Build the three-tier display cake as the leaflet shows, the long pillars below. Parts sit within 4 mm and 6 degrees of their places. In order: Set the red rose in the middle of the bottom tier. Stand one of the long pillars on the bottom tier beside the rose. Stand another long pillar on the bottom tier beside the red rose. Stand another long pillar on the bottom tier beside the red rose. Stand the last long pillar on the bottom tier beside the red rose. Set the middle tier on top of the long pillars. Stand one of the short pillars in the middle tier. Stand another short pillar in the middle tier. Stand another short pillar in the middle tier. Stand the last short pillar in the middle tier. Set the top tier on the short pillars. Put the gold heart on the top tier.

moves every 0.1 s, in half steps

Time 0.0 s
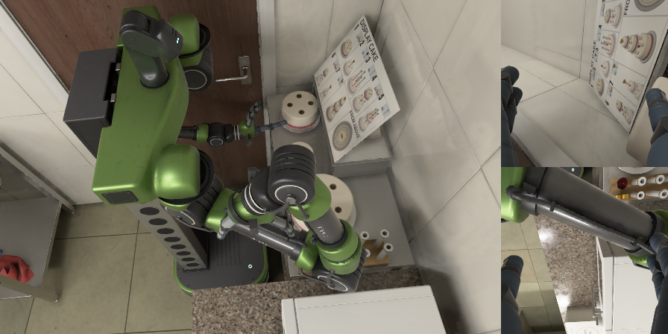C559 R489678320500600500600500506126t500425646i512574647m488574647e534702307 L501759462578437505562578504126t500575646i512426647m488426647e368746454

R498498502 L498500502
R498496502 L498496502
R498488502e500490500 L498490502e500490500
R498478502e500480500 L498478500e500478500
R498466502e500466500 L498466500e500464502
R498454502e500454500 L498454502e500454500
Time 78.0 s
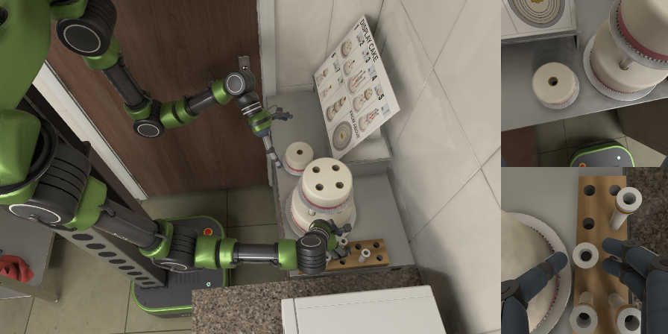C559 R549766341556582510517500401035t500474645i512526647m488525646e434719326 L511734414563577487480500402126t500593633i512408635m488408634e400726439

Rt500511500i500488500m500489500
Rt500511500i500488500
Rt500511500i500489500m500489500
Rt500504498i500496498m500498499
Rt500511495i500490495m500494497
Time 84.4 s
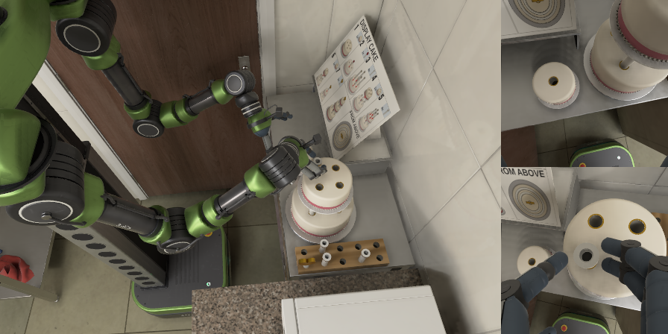C559 R530717385558579521530504405034t500474645i512525647m488525646e432720337 L511734414563577487480500402126t500593633i512408635m488408634e400726439

R518452469500508502500
R535472440498516502500
R555502411498522502500
R563524395498526502500
R568540387498528502500
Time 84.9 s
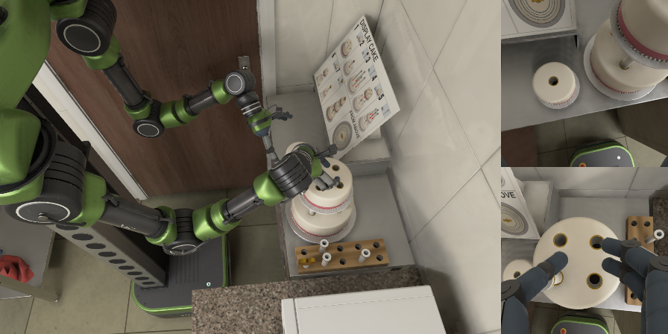C559 R539715371559580514519503402035t500474645i512525647m488525646e437717335 L511734414563577487480500402126t500593633i512408635m488408634e400726439

R568550387498530504500
R566560391496530504500
R563568395496528502500
R561576399496526502500
R559582401498526502500
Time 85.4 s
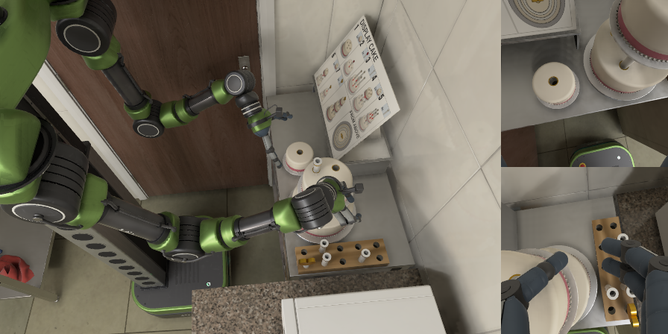C559 R553728349558581501500501400035t500474645i512525647m488525646e440716330 L511734414563577487480500402126t500593633i512408635m488408634e400726439

R557590405498526502500
R553596411498524500500
R544606426498520500500
R533612442498514500500
R520602465498510500500
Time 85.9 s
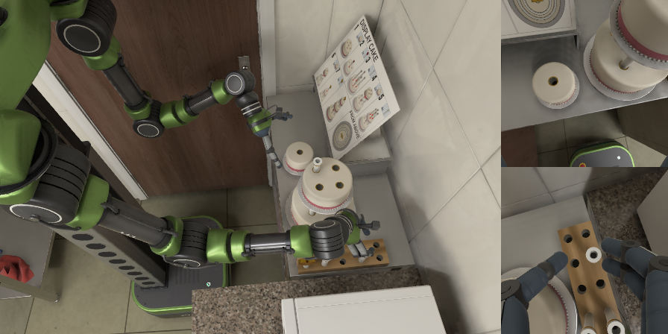C559 R563749334557582492486500401035t500474645i512525647m488525646e443715326 L511734414563577487480500402126t500593633i512408635m488408634e400726439

R509584480
R502554492
R498528498
hold
hold
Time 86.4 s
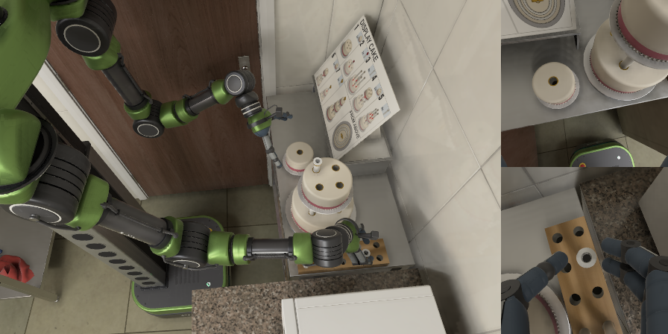C559 R564758332557582491484500401035t500474645i512525647m488525646e443715326 L511734414563577487480500402126t500593633i512408635m488408634e400726439

hold
hold
R498514502
R496530502
R496544502
R496546502
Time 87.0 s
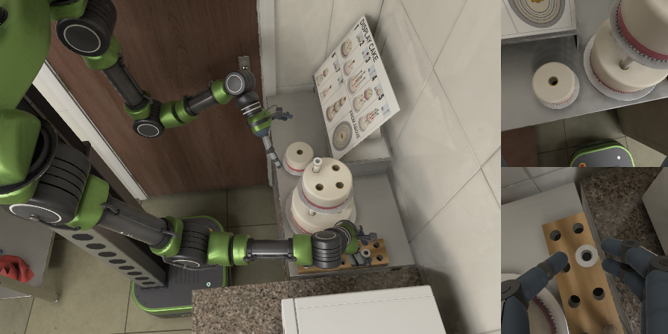C559 R564763332556582490484500401035t500474645i512525647m488525646e443715326 L511734414563577487480500402126t500593633i512408635m488408634e400726439

R498532502
hold
R498506500
R498500500t500504500i500496500m500496500
Rt500512500i500488500m500488500
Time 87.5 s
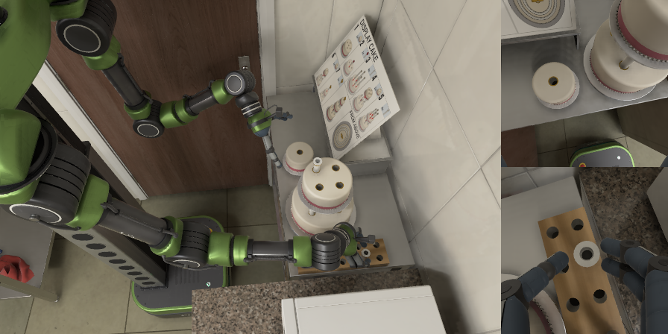C559 R564766332557582491484500401030t500476646i512523647m488523647e443715326 L511734414563577487480500402126t500593633i512408635m488408634e400726439

Rt500512500i500488500
Rt500508500i500492500
Rt500505498i500495498m500497499
Rt500513493i500489495m500492496
R498494500t500514493i500488495m500491496
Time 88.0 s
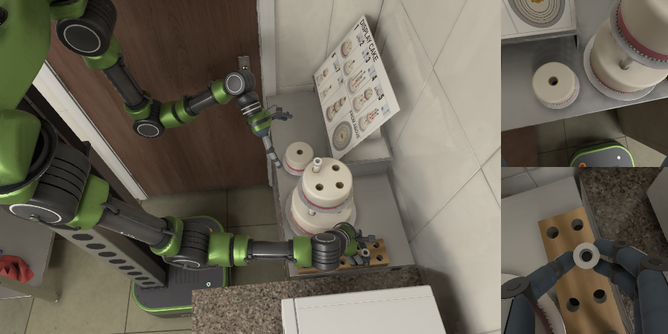C559 R564766332557582491484500401015t500485644i512517647m488515646e443715326 L511734414563577487480500402126t500593633i512408635m488408634e400726439

R498474500t500512494i500488495
R498448502t500513495i500485495m500491497
R496418504
R496396510500498500500
R491382528500494500500
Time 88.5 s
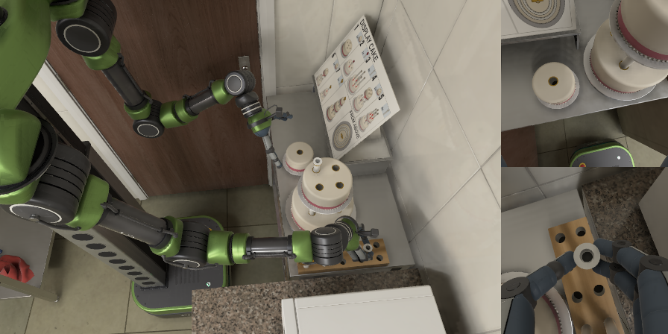C559 R564753333557582491484500401014t500485644i512517647m488514646e443715326 L511734414563577487480500402126t500593633i512408635m488408634e400726439

R488376545500492500500
R483376559500490500500
R481378565500488500500
R481378567500488500500
R481378567500488500500t500514495i500485494m500491497
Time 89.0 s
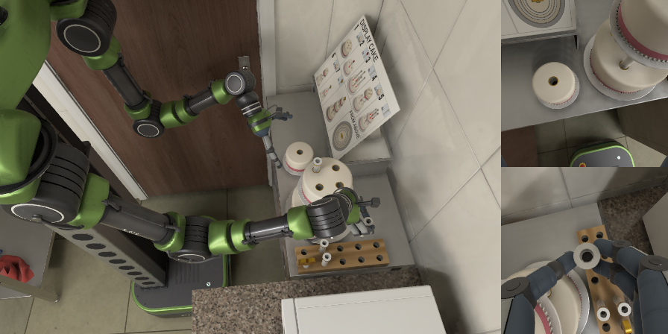C559 R561729345557582495492500400014t500485644i512517647m488514646e445713329 L511734414563577487480500402126t500593633i512408635m488408634e400726439

R480378569500488500500t500513495m500492497
R478380569500486500500
R474388579500484500500
R468400588500482500500
R459422602500480500500
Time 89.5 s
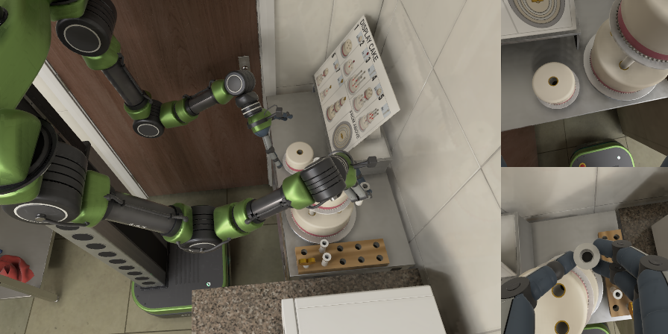C559 R556707360558582501502500400014t500485644i512517647m488514646e452709334 L511734414563577487480500402126t500593633i512408635m488408634e400726439

R450444612500478500500
R446466617500478500500
R444482613500478502500
R453500594500482502500
R465512566502486500500
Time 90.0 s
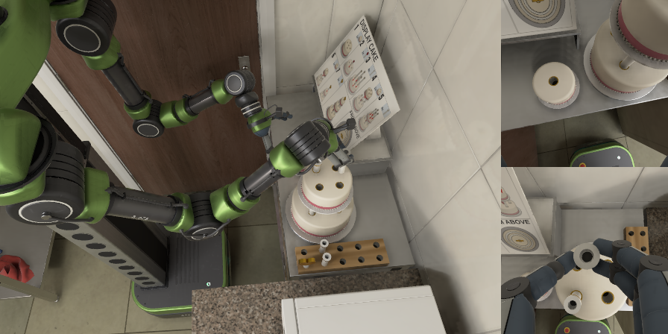C559 R546702382556582508516499401014t500485644i512517647m488514646e452708342 L510734414563577487480500402126t500593633i512408635m488408634e400726439

R480514539
hold
R494504506500498500500
hold
hold
hold
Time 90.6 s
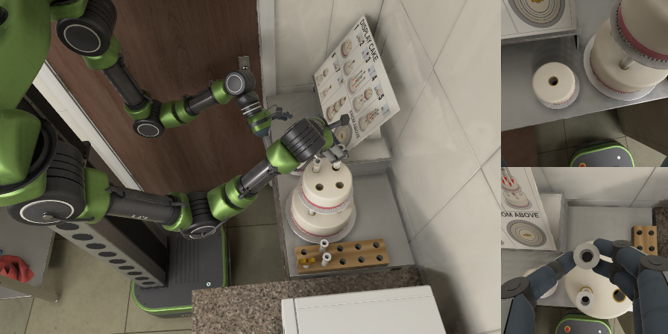C559 R545704385556582510519500402014t500485644i512517647m488514646e450710343 L511734414563577487480500402126t500593633i512408635m488408634e400726439

hold
hold
R498498498
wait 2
R500504498504500502500
R500510500506500502500
R500518500t500512496
R498528500
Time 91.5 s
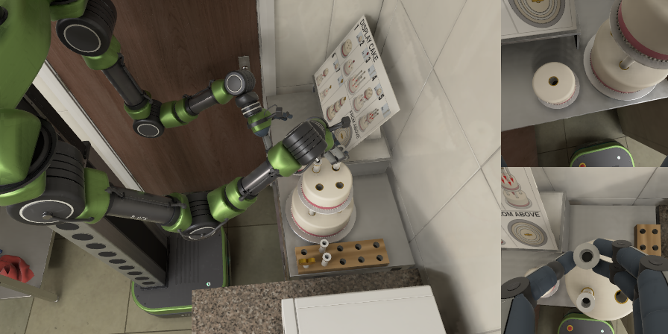C559 R545706386555582512519502402014t500485645i512517647m488514646e449710343 L511734414563577487480500402126t500593633i512408635m488408634e400726439

R498546498
R498560498
R498566498
R498560500
R498542500
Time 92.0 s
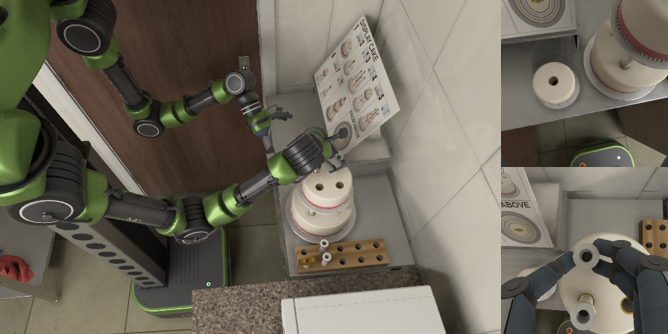C559 R545717385555582513519503402014t500484645i512517647m488514646e445713341 L511734414563577487480500402126t500593633i512408635m488408634e400726439

hold
hold
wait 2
Rt500506498i500492498m500496499
Rt500501500i500499500m500499500
Rt500499500i500501500m500502500
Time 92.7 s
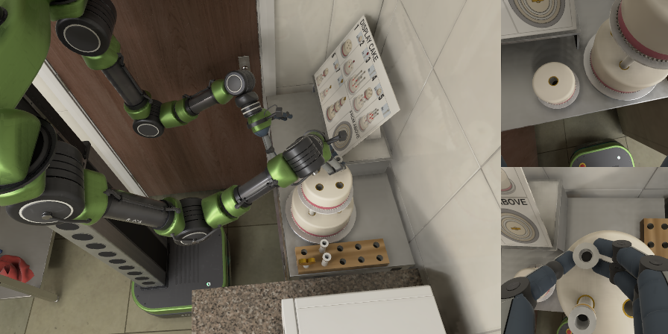C559 R545719385555582513519502402016t500483645i512518647m488514646e443714341 L511734414563577487480500402126t500593633i512408635m488408634e400726439

Rt500497500i500503500m500503500
Rt500496500i500503500m500504500
Rt500492500i500507499m500509500
Rt500493500
hold
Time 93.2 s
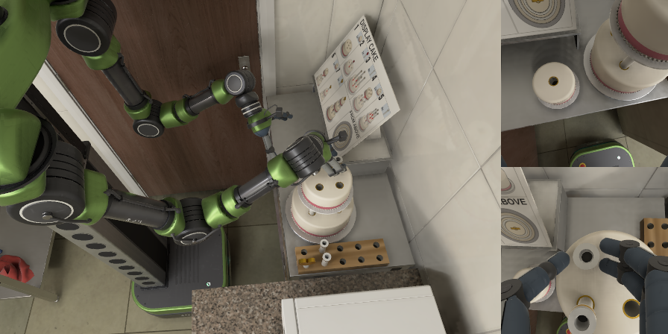C559 R545719385555582513519502402032t500475645i512525646m488523646e443714341 L511734414563577487480500402126t500593633i512408635m488408634e400726439

hold
Rt500499500
R498482498
R498456498
R495446484500508502500
R490462459502522508500
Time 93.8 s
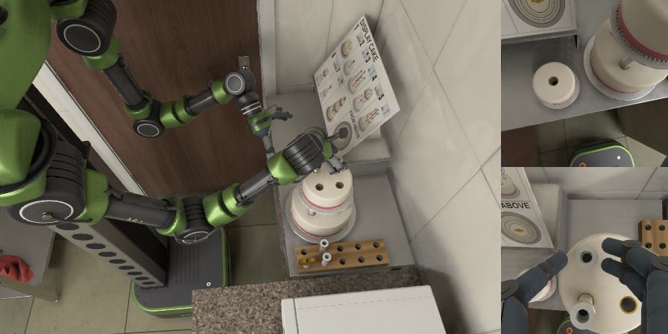C559 R545714385555582512518502402035t500474645i512526646m488525646e445713341 L511734414563577487480500402126t500593633i512408635m488408634e400726439

R487492433503536512500
R484512417503544516500
R482524411503548516500
R482528411503550516500
R482542411503550518500t500503500m500501501
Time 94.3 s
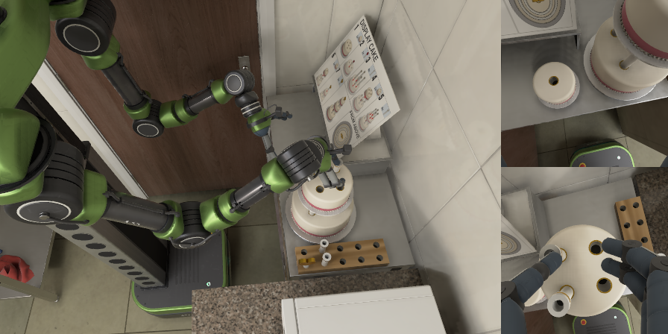C559 R543713371550587501490507401044t500464646i512526646m488525646e443714338 L510733415563576487480500402126t500593633i512408635m488408634e400726439

R483554407501550520500t500511500
R487562405499550522500t500516499
R484544419501550518500t500504500
R480542429501550516500
R477546437503550516500
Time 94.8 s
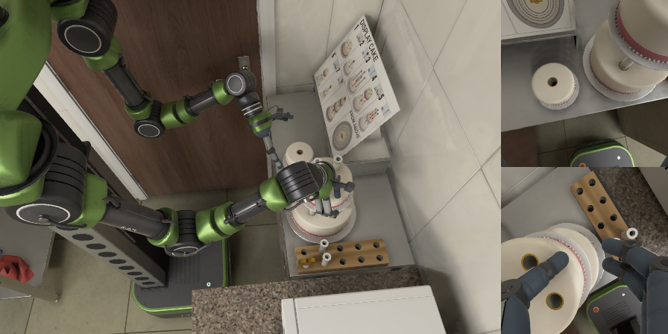C559 R540724353535593488456505410034t500475646i512526646m488526647e438717334 L511734414563577487480500402126t500593633i512408635m488408634e400726439

R477564441503550516500t500499500
R481590443503546514500
R484614451501540512500
R488630461501528510500
R491626476500518506500
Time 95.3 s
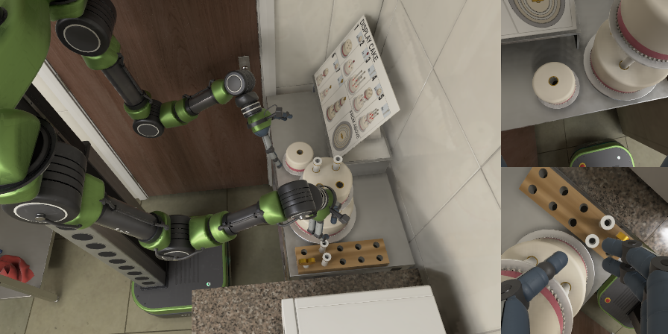C559 R536742343521596481432501427035t500474646i512526646m488526647e432720332 L511734414563577487480500402126t500593633i512408635m488408634e400726439

R493610488
R494578496
R496544500
R498518500
hold
